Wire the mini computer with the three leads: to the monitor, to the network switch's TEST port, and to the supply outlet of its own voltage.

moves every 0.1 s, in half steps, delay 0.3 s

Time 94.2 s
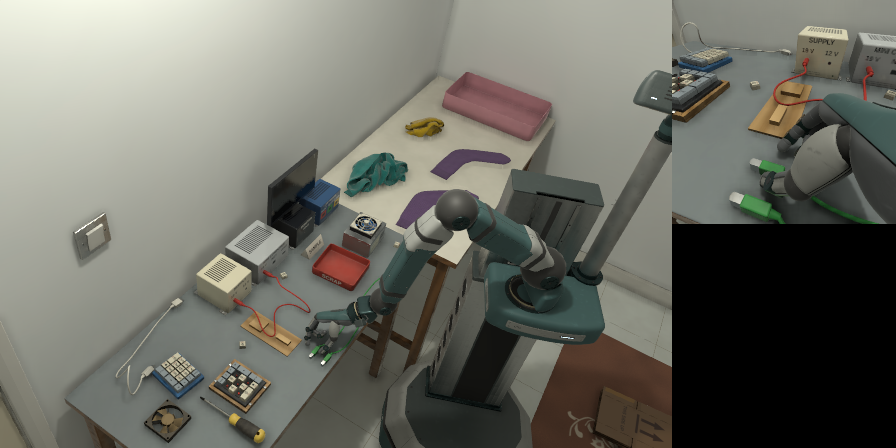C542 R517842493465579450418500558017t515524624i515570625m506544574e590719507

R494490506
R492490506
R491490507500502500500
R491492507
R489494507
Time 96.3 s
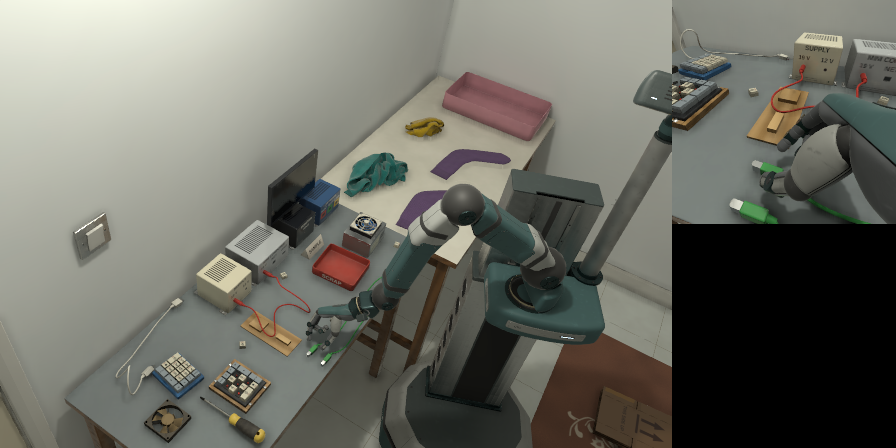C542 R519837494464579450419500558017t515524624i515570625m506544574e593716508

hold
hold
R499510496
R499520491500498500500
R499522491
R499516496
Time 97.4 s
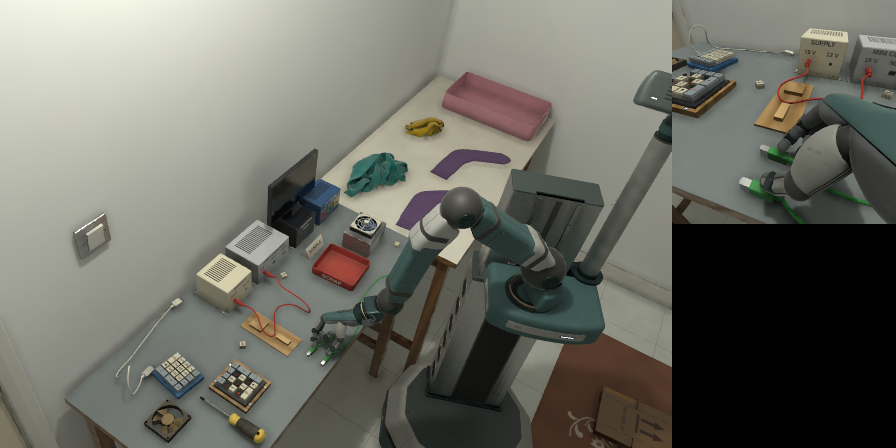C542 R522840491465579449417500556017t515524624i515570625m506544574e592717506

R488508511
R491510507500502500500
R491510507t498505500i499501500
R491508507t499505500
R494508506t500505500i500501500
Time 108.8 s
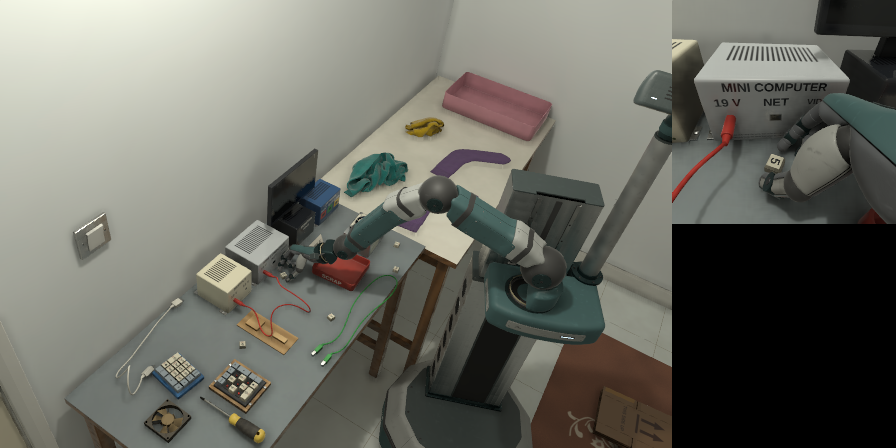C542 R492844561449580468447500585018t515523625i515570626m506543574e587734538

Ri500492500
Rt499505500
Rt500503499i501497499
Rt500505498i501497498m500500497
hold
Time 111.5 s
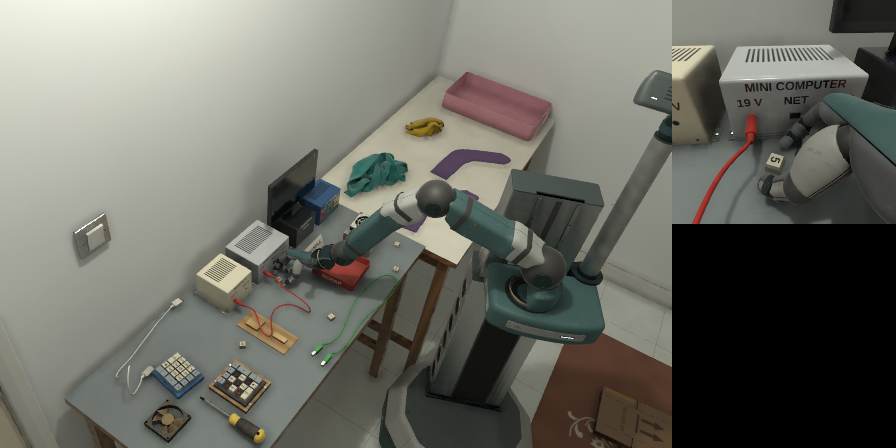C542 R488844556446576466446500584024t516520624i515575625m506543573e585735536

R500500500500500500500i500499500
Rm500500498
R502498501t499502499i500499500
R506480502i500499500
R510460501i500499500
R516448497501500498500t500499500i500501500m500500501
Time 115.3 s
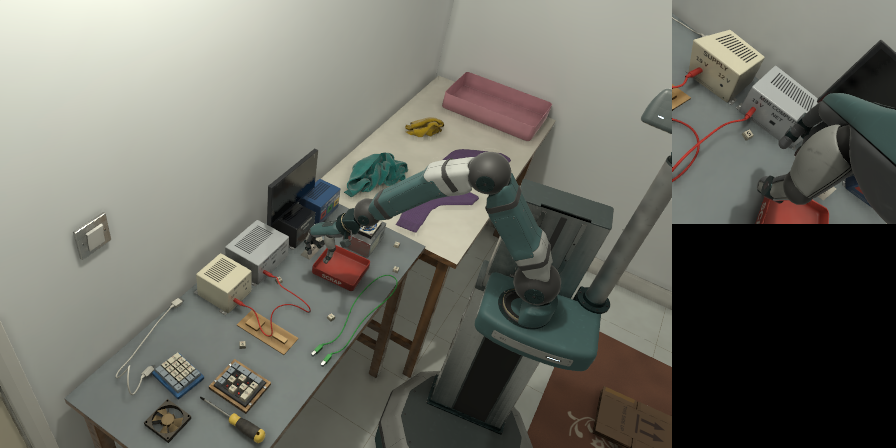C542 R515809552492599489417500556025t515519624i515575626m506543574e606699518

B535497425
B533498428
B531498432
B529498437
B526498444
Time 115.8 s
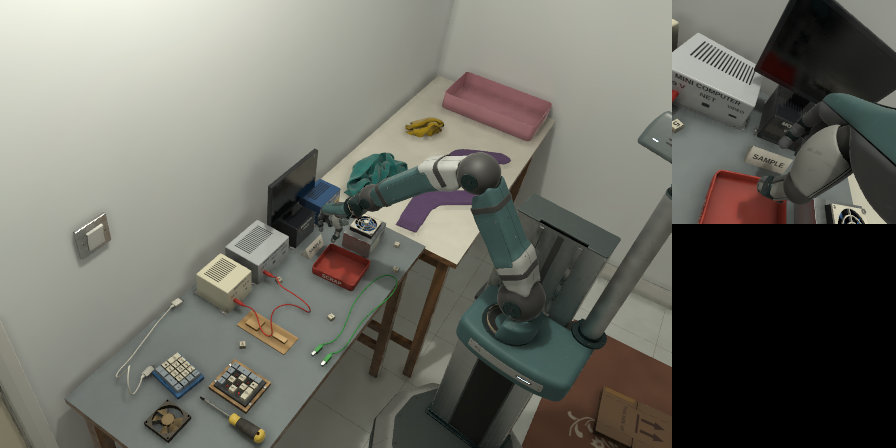C542 R523809576490599492437500578025t515519624i515575626m506543574e599699517

B522499453
B517499462
R500500500 B513499471
B508499481
B503499492
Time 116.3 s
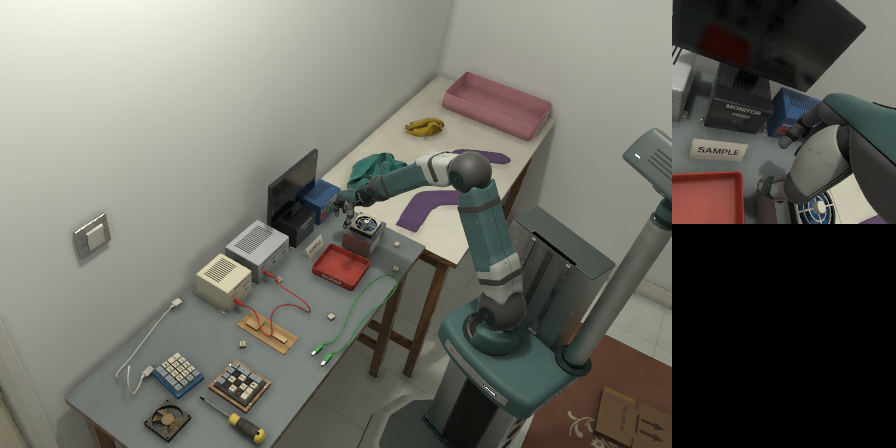C542 R534809592488599494457500590025t515519624i515575626m506543574e594699517

R500498500 B497499500
B490499505
B483499510
R502500501 B476499513
B468499516
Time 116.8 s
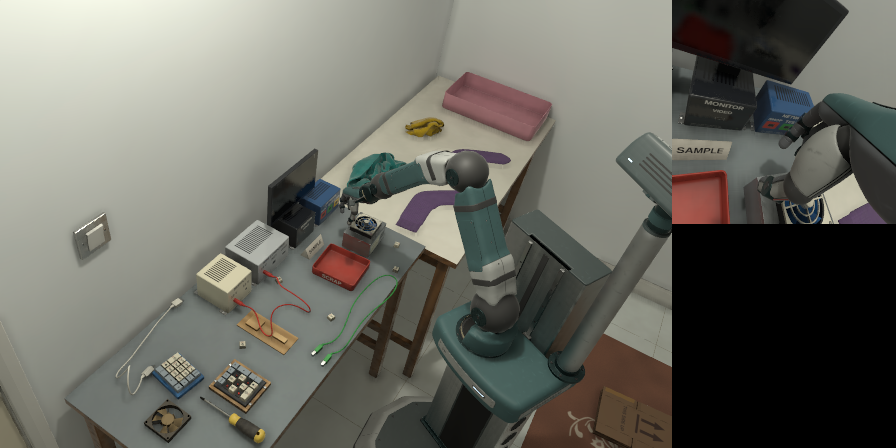C542 R537809596488599495462500592025t515519624i515575626m506543574e593699518

B461499520
R502500501 B456499525
B451498530
R499500497 B445498534
B441498536
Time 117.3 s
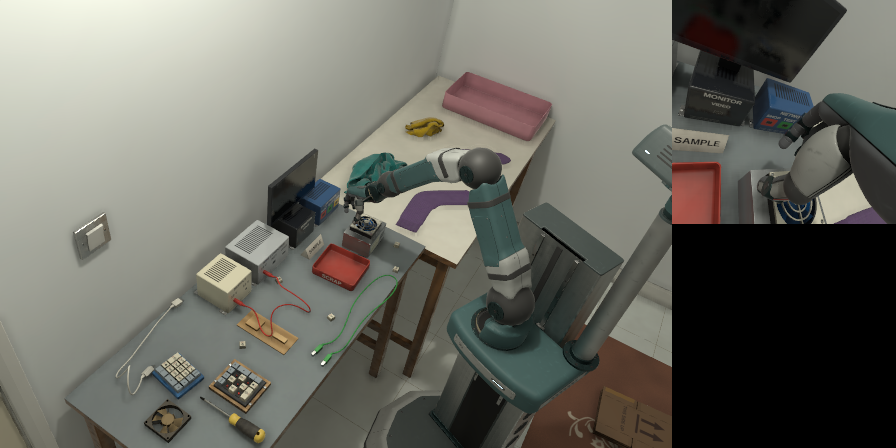C542 R542809597488599494456500590025t515519624i515575626m506543574e603699523

B437498538
B434497541
B432497543
B430497543
B429497543
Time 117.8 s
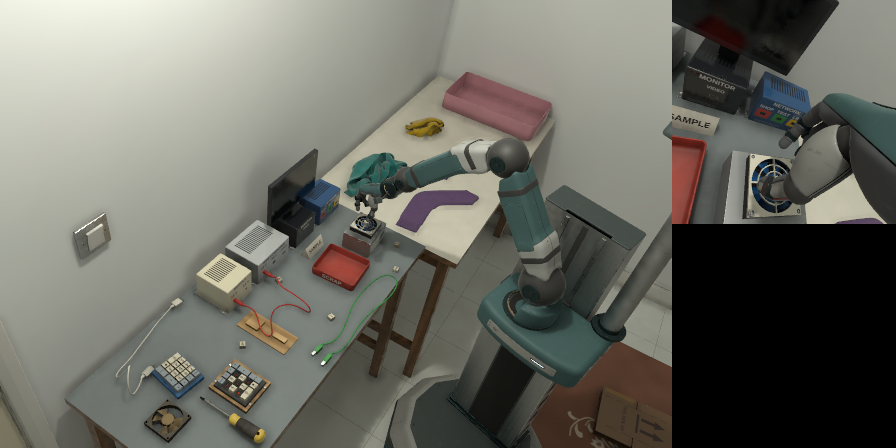C542 R552809601489599493444500583025t515519624i515575626m506543574e623699536

B430497544
R498500499 B431497543
B432497544
B434497541
B438498538
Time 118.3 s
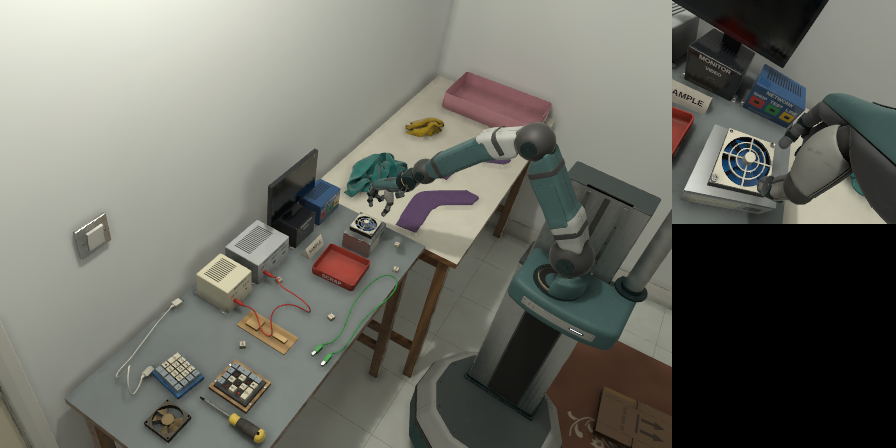C542 R564809609490599491430500572025t515519624i515575626m506543574e645699557

B442498535
B447498533
B451498530
R500500500 B457499525
B463499521
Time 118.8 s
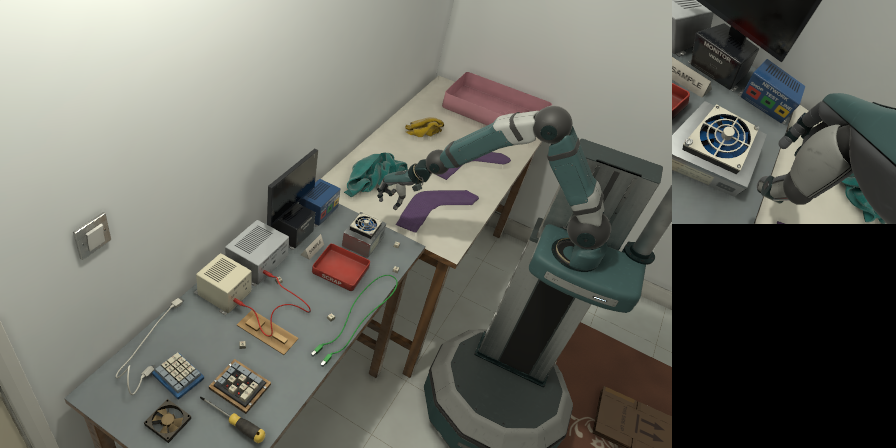C542 R573809616492599489420500559025t515519624i515575626m506543574e662699579

B470499518
R500500500 B477500513
B484500507
B491500505
hold
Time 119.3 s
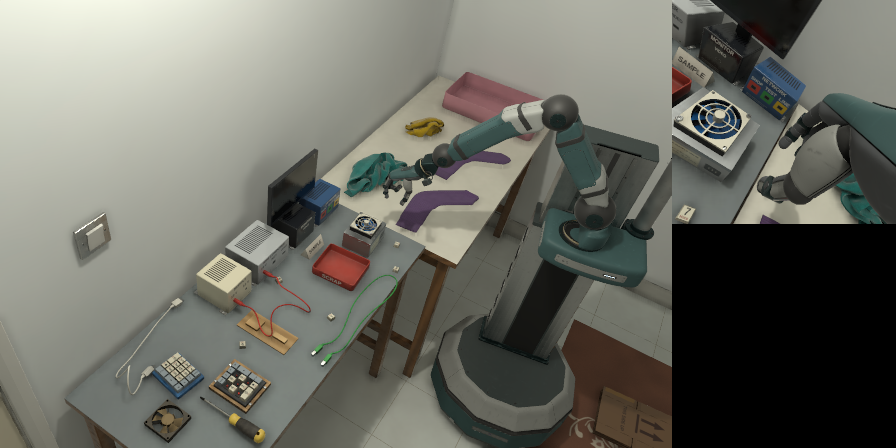C542 R578809622493599488414500551025t515519624i515575626m506543574e670699594

hold
hold
hold
hold
hold
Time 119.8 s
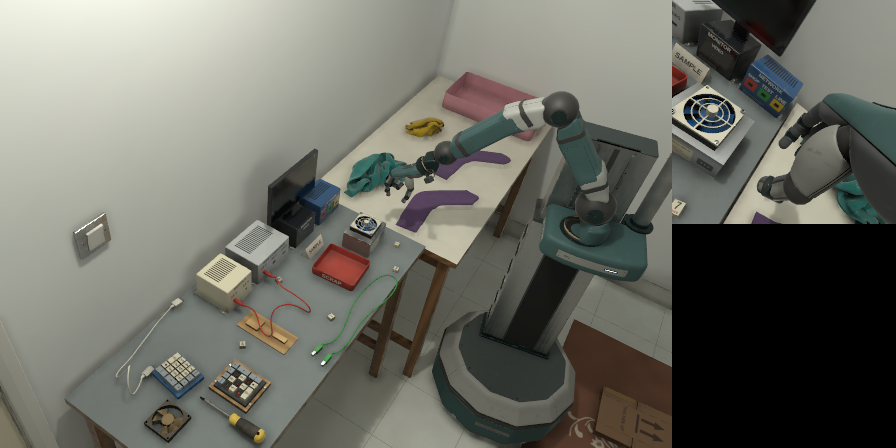C542 R579809625493599488413500550025t515519624i515575626m506543574e672699598

hold
hold
R484518503
R468538508
R452558511500498500500
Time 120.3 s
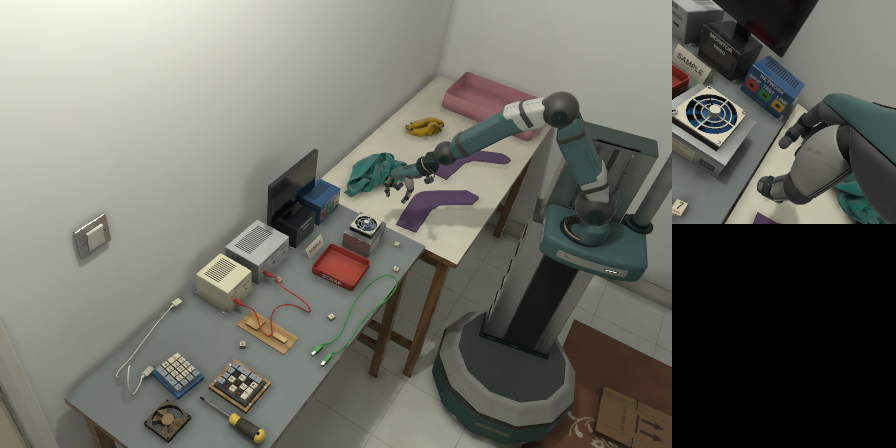C542 R579809624493599488413500549025t515519624i515575626m506543574e672699597

R445568510
R458570506
R474566501
R486558497
R493548491500498500500
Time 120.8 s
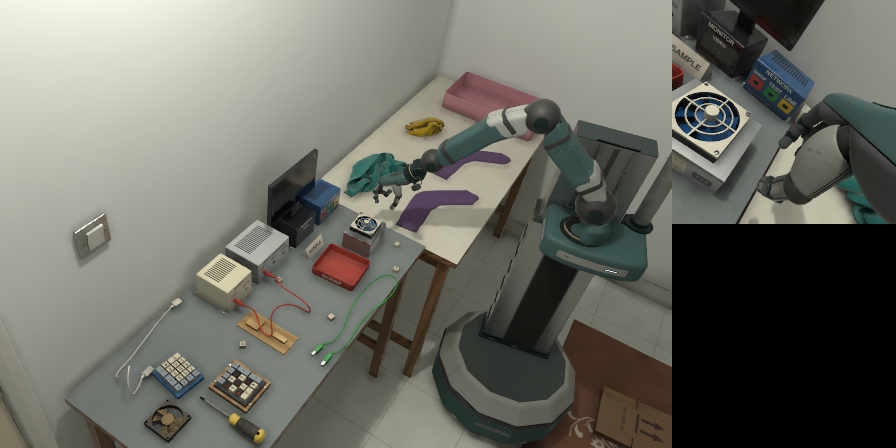C542 R570821626494599488413500548025t515519624i515575626m506543574e661709601

R490530486499498502500
R490514481497500501500
R490504480497500501500
R490500480497500503500
R493498485
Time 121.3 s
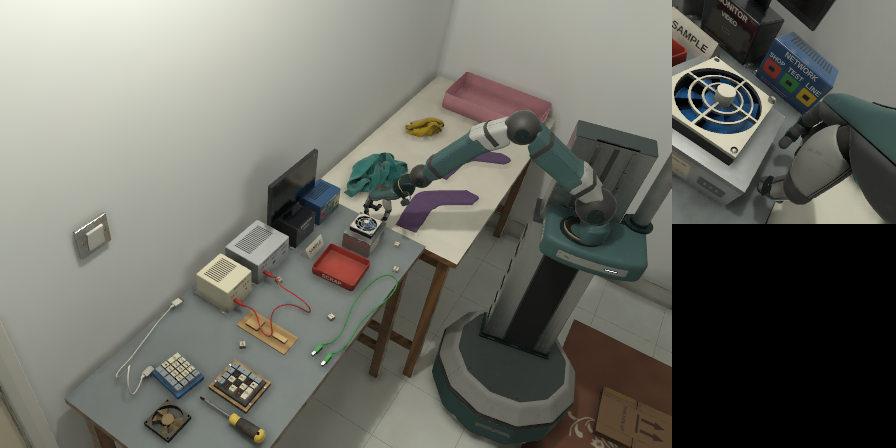C542 R565835625493599488412500548025t515519624i515575626m506543574e653719602

hold
Rt503500500
Ri501499500
Rt503499500
Ri501499500
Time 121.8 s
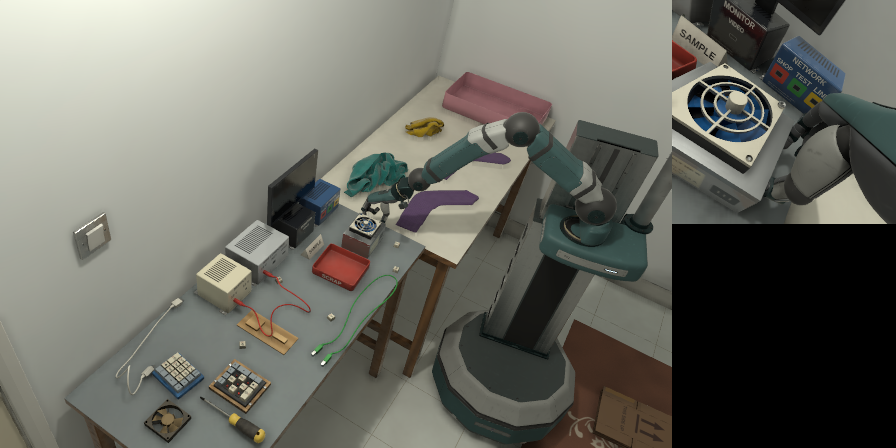C542 R563835621492599486412500548025t513519624i514575625m506543574e652720601

Rt503499501
hold
Rt503500501
Rt503500500
hold
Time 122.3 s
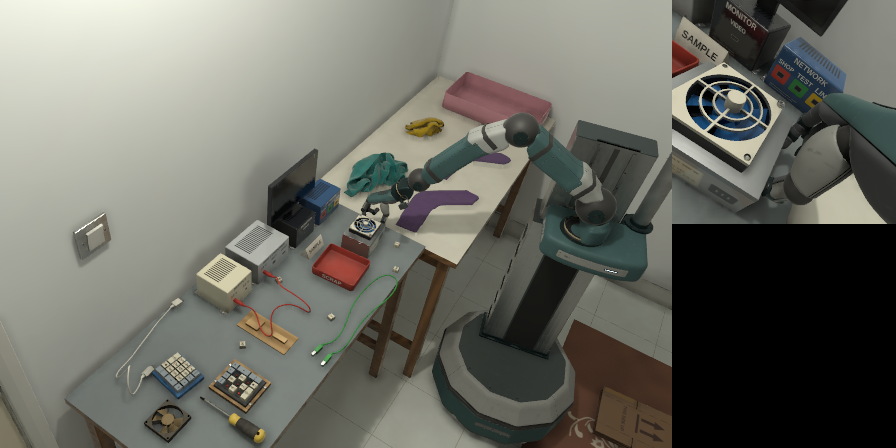C542 R563835621492599486412500548025t515519625i515575626m506543574e652720600

hold
R496500494
R489500483497500501500
R485500476495502502500
R483500471
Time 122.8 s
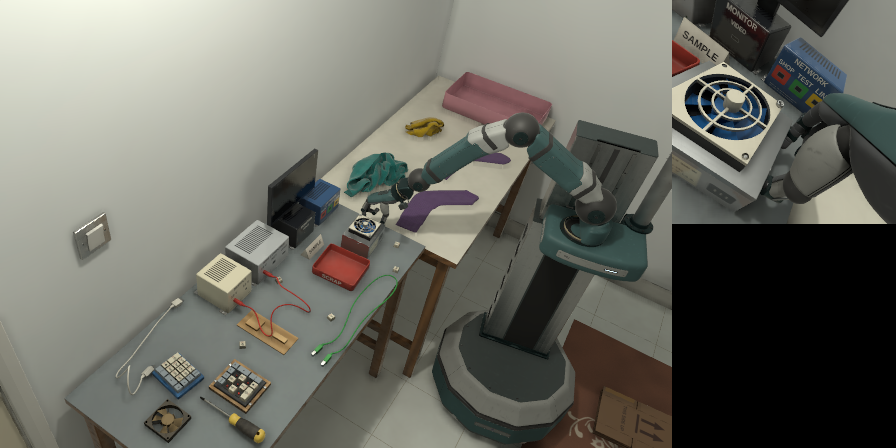C542 R563835620492599486412500548025t516518625i515575626m506543574e652720600

R483500471497500503500
R483500471497500503500
R484500473497500503500t503500500i500501500
R484500473496500501500t503501499
R488500479
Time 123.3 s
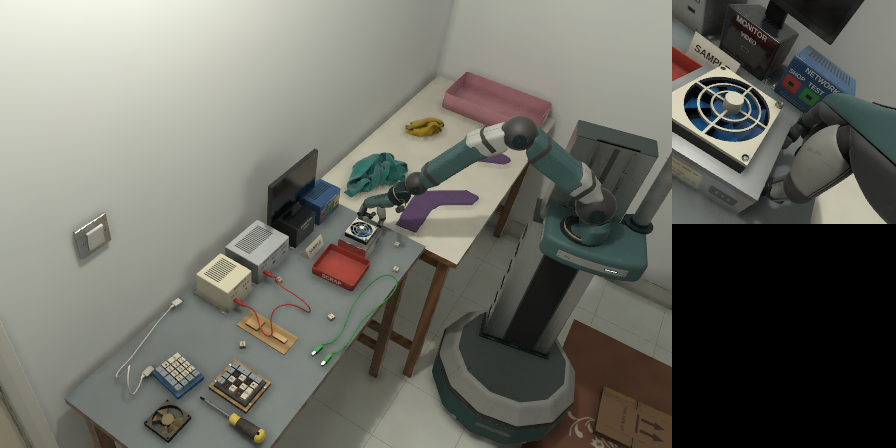C542 R559835614490598483412500548025t514518625i515574625m506543574e651721598

R494500487497500501500t504500500
Rt504500500
hold
R501498498500500500500
R500498500i501500500
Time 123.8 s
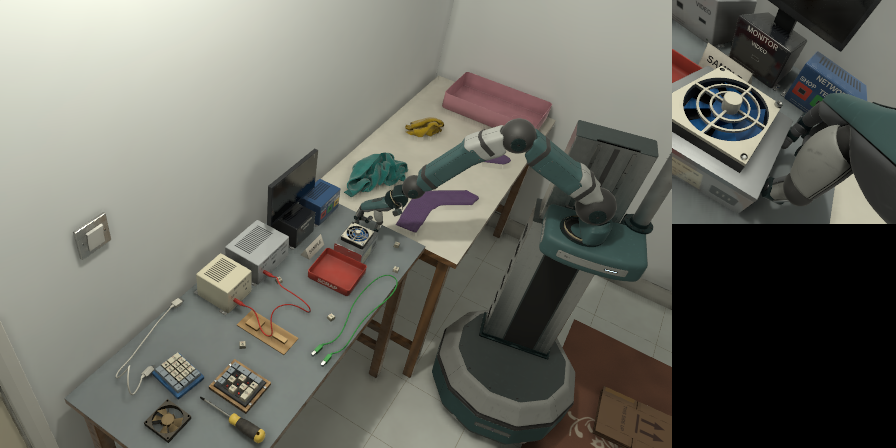C542 R556835610489597480412500548025t515519624i515575625m506544574e650722596

hold
hold
R507482509500502500500
R518460515500504500500t502501501
R526436509t499500501i499500500
R527424495499502502500t497505500i499495500
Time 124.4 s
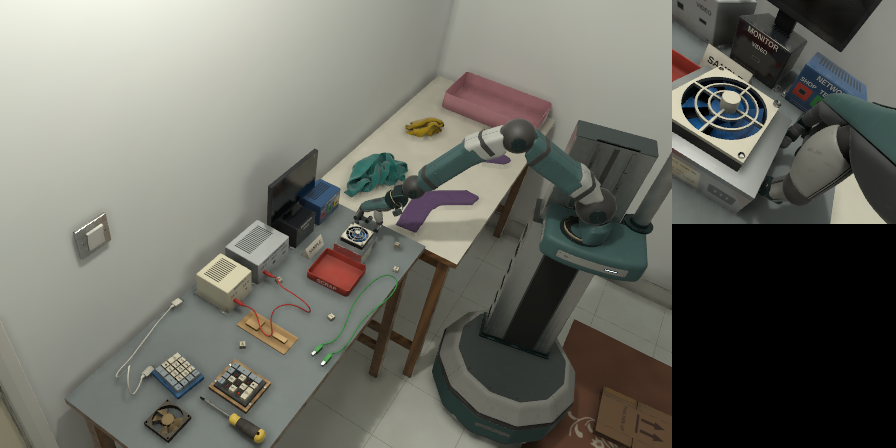C542 R557835610489597480412500548026t517518624i516575625m506544574e650722596

R518436479493506508500
R504462463488512515500t499505500i500495500
R484490443484512520500t499504500i500494500
R467508427483508519500t500504500
R457514417483504517500t500501500i500498500
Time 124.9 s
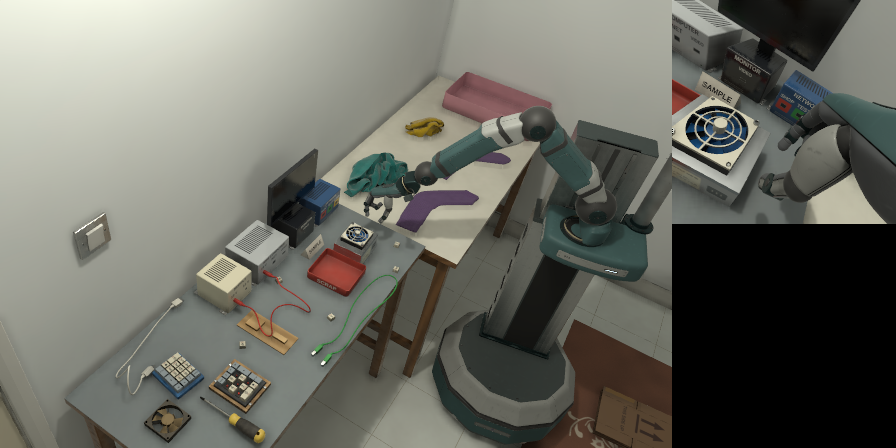C542 R562819608483596478415497553019t515523624i515571625m506544574e659710594

R455512412484500516500t500504499i500496499m500500498
R455512410485498514500t500501500m500500499
R458512409485498514500t500503499i500496499m500500498
R461512408485496514500m500500497
R463512406485496512500t500499500i500502500m500500501
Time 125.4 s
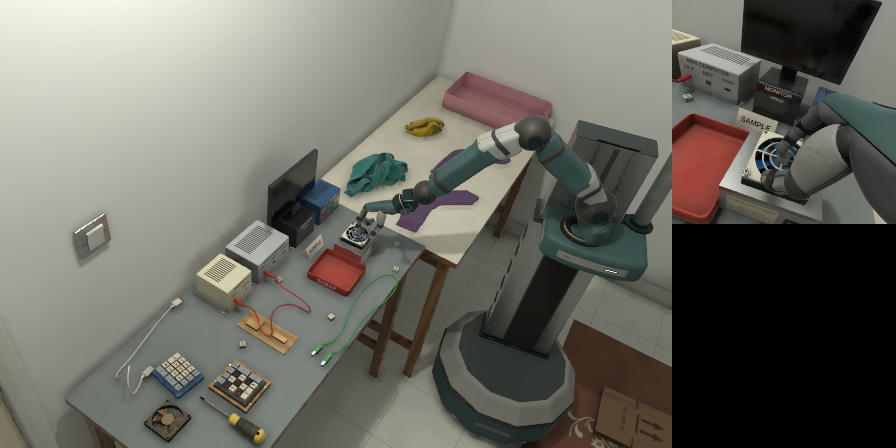C542 R551820587467588465419493558012t515527624i515565625m506544573e655713587

R468512406485496512500t500502500i500499500m500500501
R472512405483496511500m500500499
R475512404483496511500t500502500m500500497
R475512402484496509500t500498501i500503501m500500502
R480512402482494509500m500500502
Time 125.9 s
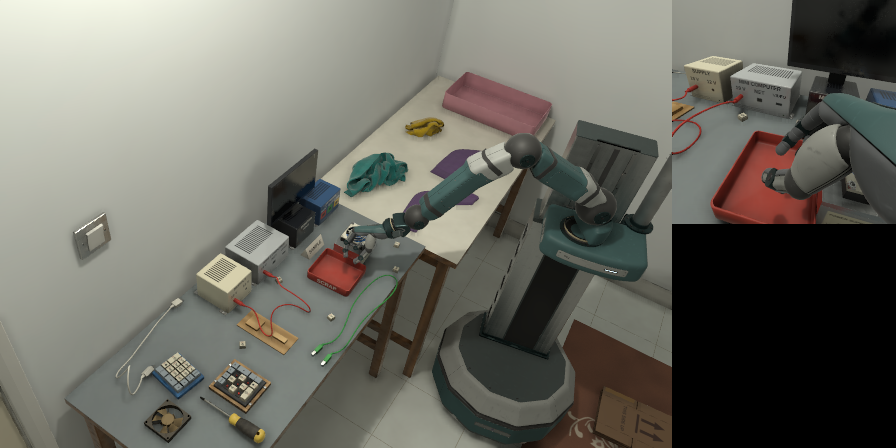C542 R541823561459577452418492556009t515529624i515563625m507543573e648722577

R484510401482494509500m500500502
R486510402482494509500m500500501
R488512400482494509500
R490518401478496507500
R491526406476496507500
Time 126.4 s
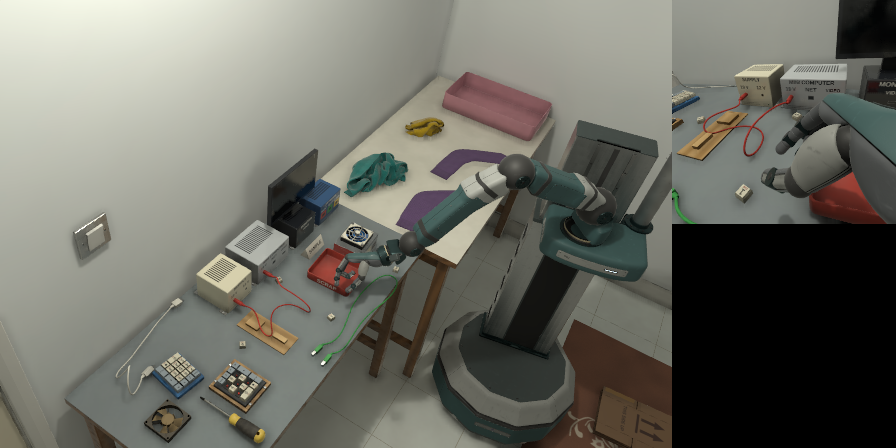C542 R535826534456565438416494553011t515528625i516566626m507543573e644732566

R492538421474500508500
R492546440471502509500
R492540461476502507500
R495530479482502504500
R499514491
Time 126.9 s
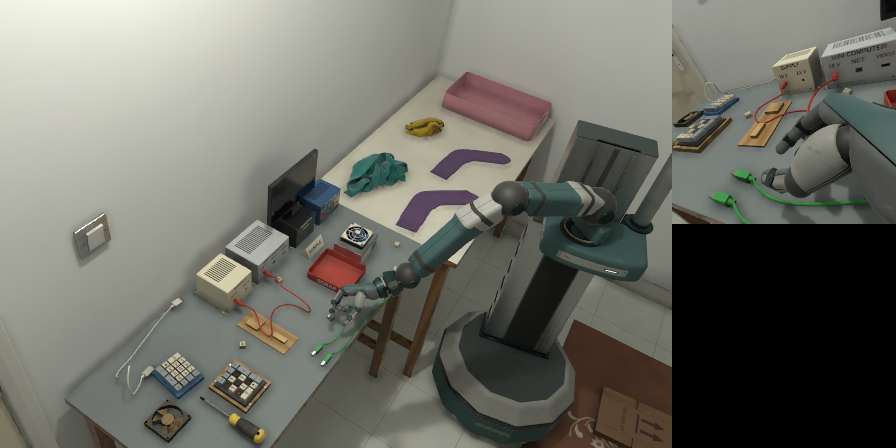C542 R532833509454547425415500552012t515528625i515566626m507543574e641746555

R501504498497500501500
hold
hold
hold
hold
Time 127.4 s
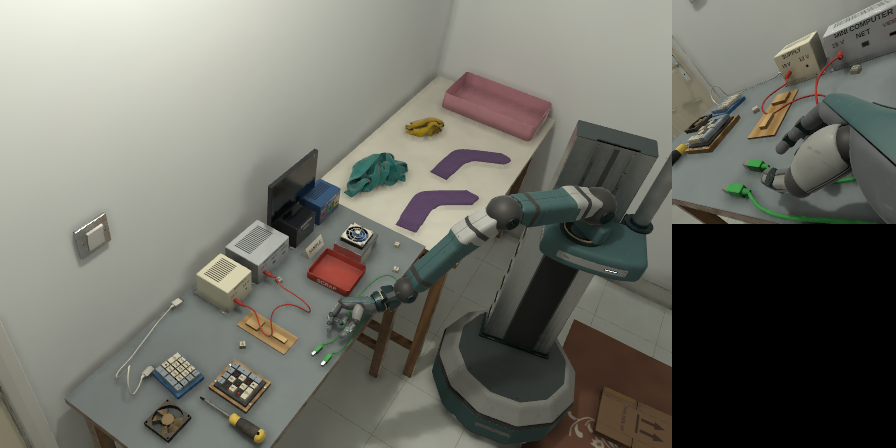C542 R532838505452537421415503553012t515528625i515566626m507543574e640757552

R485502488
R471506475498498499500
R463510468
R462510470500498500500
R470512477
R480518484
R489522490500500500500
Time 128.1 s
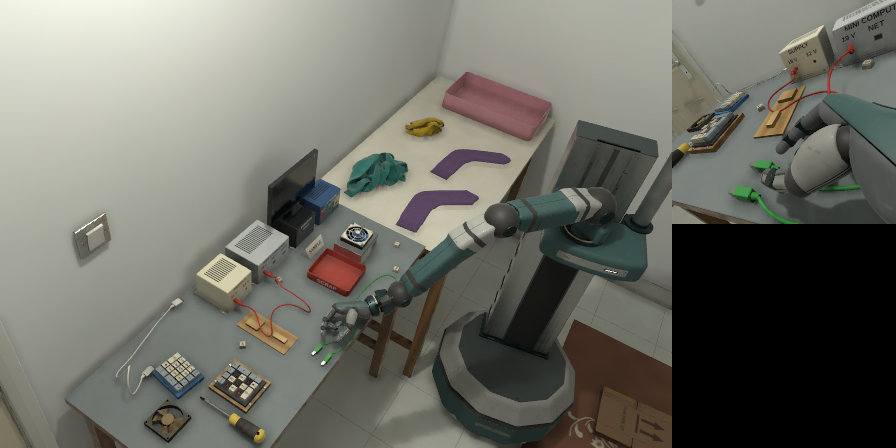C542 R526839500453537420415504552012t515528625i515566626m507543574e640765551

R494522494
R497512497500500500500
hold
hold
R499500502t500506500i500494500
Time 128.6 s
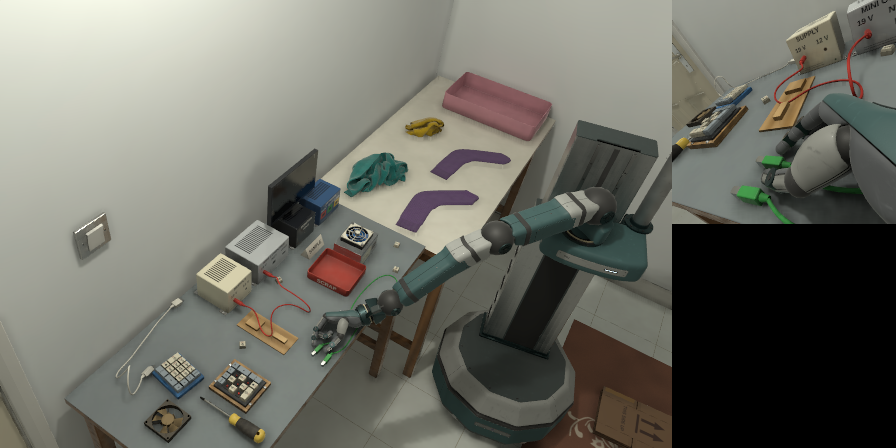C542 R521844495454537419414504551012t515528625i515566626m507543574e641781550

hold
Rt500506500i500494500
Rt500505500i501494500
Rt500505500i501494500
Rt500502499i501497499
Rt500506498i501494498
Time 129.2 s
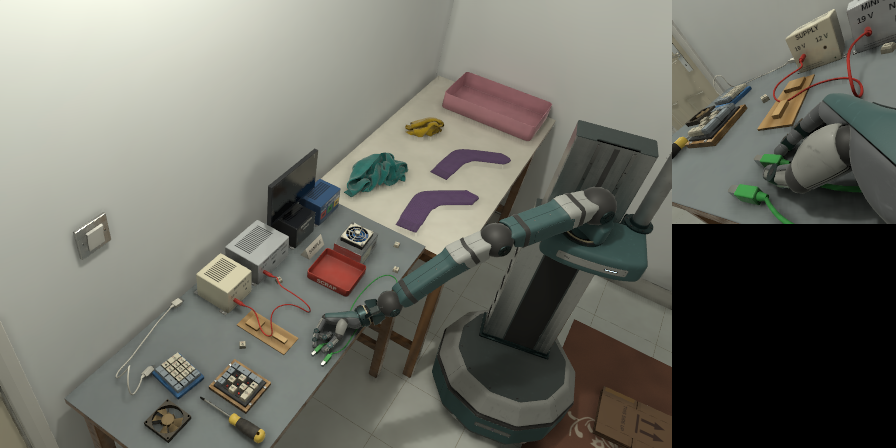C542 R521845495454537420414504551003t515533625i516560626m507543574e641782551

Rt500510496i501491496m500500497
Rt501511496i501489496
Rm500500497
Rt502511497i502489496m500500497
Rm500500497
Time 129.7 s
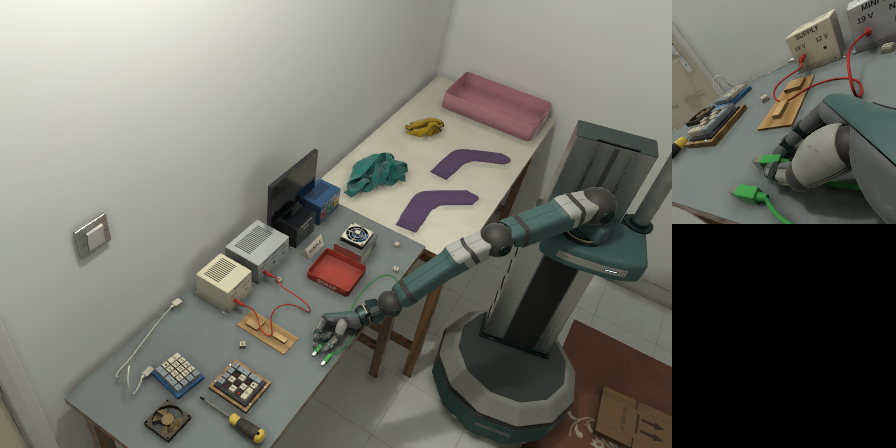C542 R521845495454537420414504551000t515535624i516558626m507543573e641782551

Rm500500497
R500496500
R500476500t501511497m500500497
R502456501
R503448499
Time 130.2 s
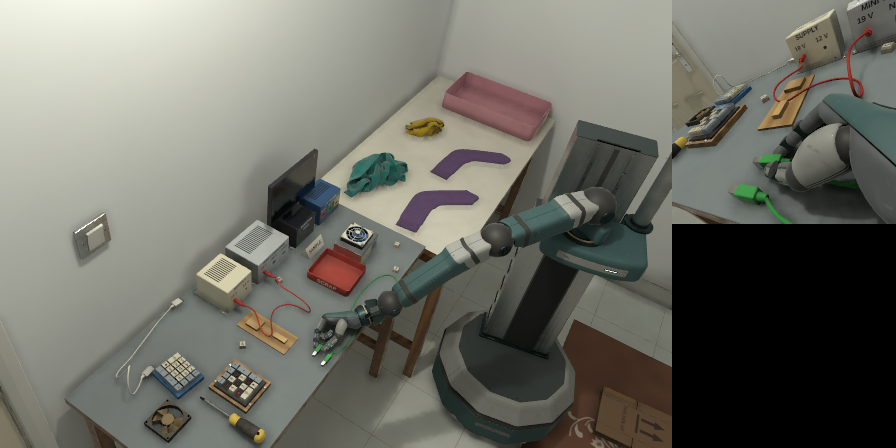C542 R521845495454537420414504551000t515536624i516558625m507544568e641782551

R501454498m500501497
R501474498
R500490500
hold
hold
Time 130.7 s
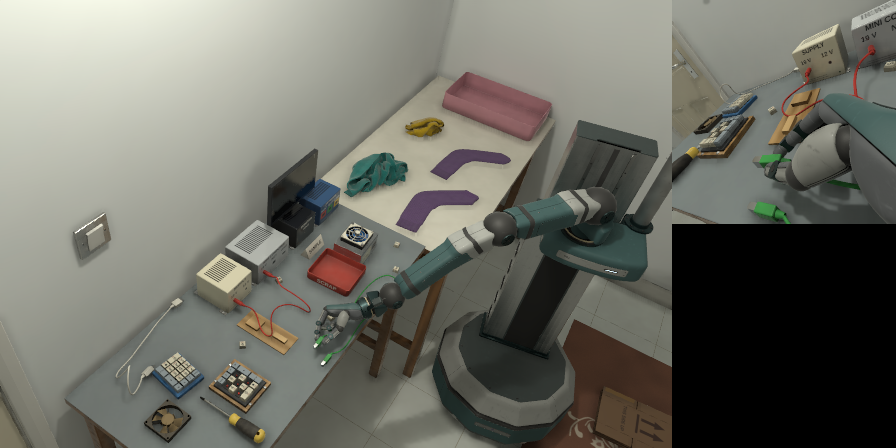C542 R521834495454537419414504551000t515536624i516558625m507544565e640770550

R506486508516496497500
R512470519532492492500
R520454528549484488500
R522446533558478485500
R523440538562472481500
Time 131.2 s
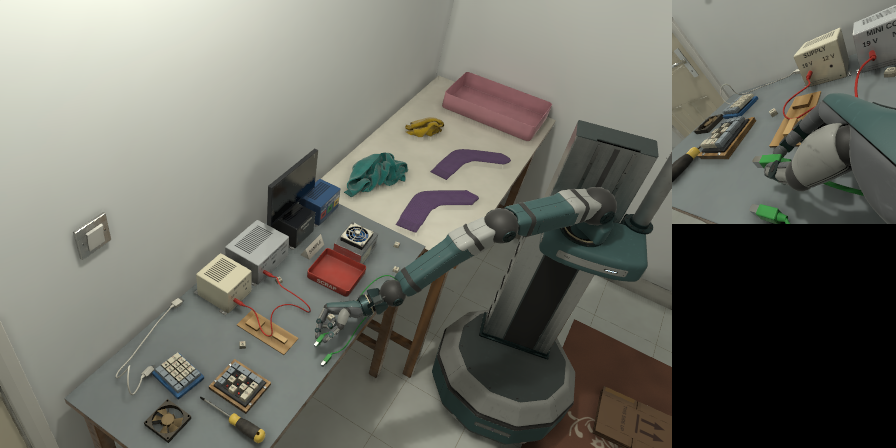C542 R521832496455542421414502550000t515536624i516558625m507545563e640765550

R525440538562468480500
R525440537560462479500
R523442536557458478500
R523444536555454477500
R525448538552450478500
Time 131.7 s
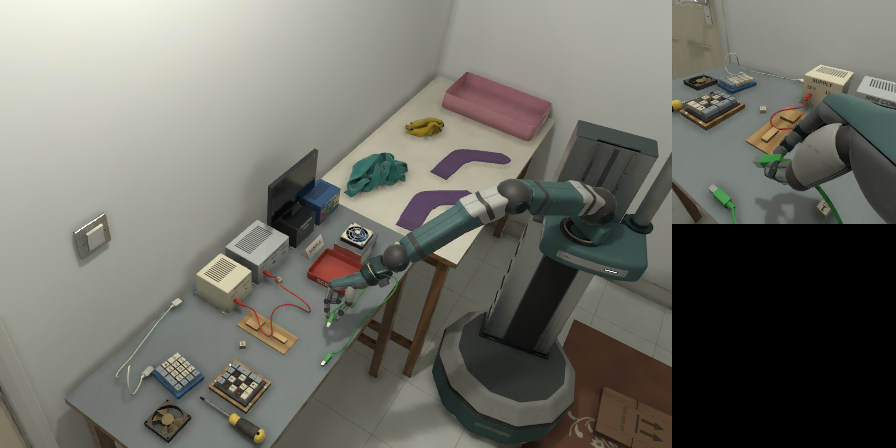C542 R528819506479582447404494529000t515536624i516558625m507545563e643742554

R534452542549444481500
R543458545546438482500
R547460546546432484500
R545464546541428485500
R541468546539426486500
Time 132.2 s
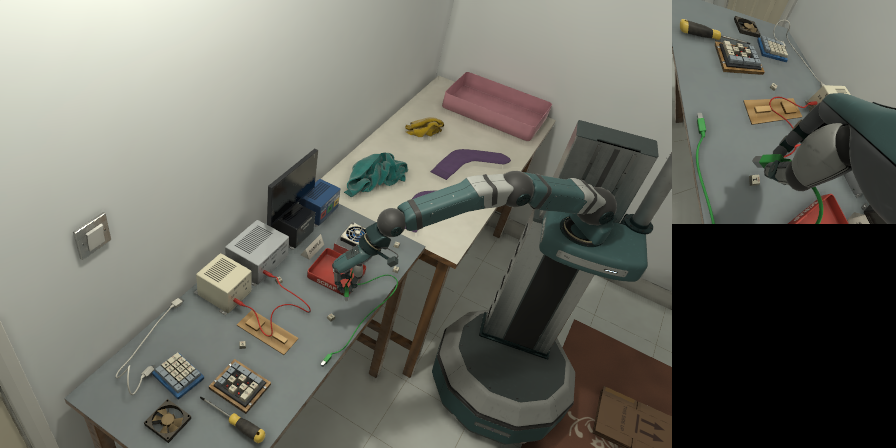C542 R537806519510599493402508483000t515536624i516558625m507545563e643738557

R535470546536422487500
R531470545532420488500
R528472546530422487500
R526472547526420486500
R523472548522420485500
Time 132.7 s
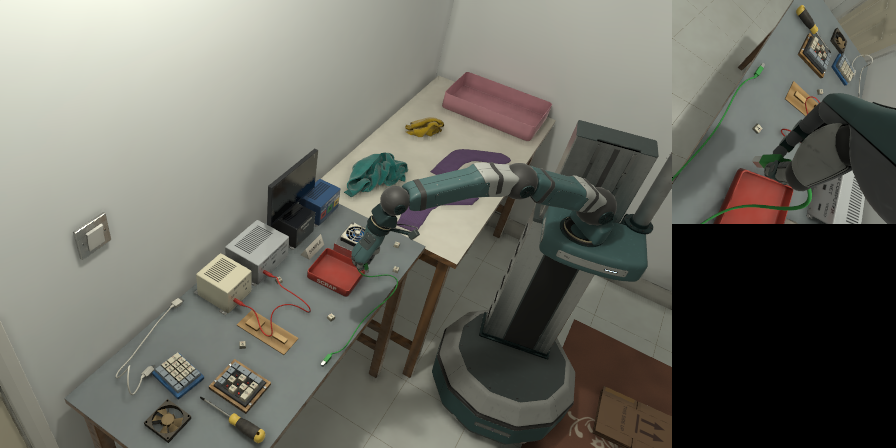C542 R548795534509591539435535433000t515536624i516558625m507545563e645733559

R516472552520420486500
R511474559517420489500
R520482575514420496500t502511497
R530486589513424507500
R537494600511430517500
